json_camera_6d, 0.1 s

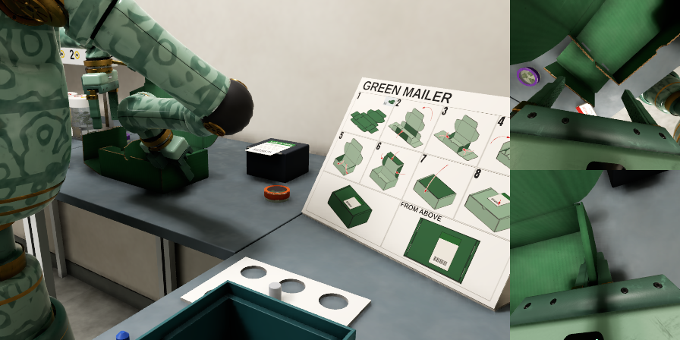R -164 11 1183, 36 63 68, 78 19 -59, 9. L -381 -130 1281, 5 96 29, -11 29 -95, 105. Base. Camera 392, -1 -95 -30
{"right": {"position": [-0.164, 0.011, 1.183], "rotation": [0.503, -0.751, 0.428, 0.784, 0.188, -0.591], "gripper": 0.009}, "left": {"position": [-0.381, -0.130, 1.281], "rotation": [0.992, -0.019, -0.124, -0.113, 0.293, -0.950], "gripper": 0.105}, "base": [0.000, 0.000, 0.000]}

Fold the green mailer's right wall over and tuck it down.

{"right": {"position": [-0.162, 0.019, 1.187], "rotation": [0.497, -0.765, 0.409, 0.782, 0.191, -0.594], "gripper": 0.007}, "left": {"position": [-0.391, -0.138, 1.291], "rotation": [0.970, -0.152, 0.190, 0.223, 0.249, -0.942], "gripper": 0.110}, "base": [0.000, 0.000, 0.000]}
